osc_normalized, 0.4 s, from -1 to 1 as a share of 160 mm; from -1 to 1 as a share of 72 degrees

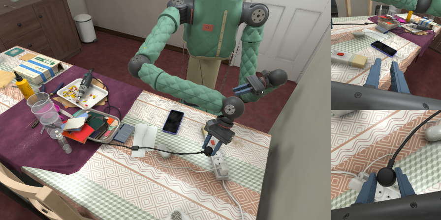R 942 -40 119, 37 -30 -88, -63 -77 0, 37. L 624 99 185, 25 -92 -31, -97 -26 0, 20. Camera 1434 -178 847, -69 -7 -72, -11 99 0

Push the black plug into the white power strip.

[-0.133, 0.121, -0.063, 0.002, 0.001, -0.036, 0.50, -0.001, 0.005, 0.000, 0.000, 0.000, 0.001, 0.64]
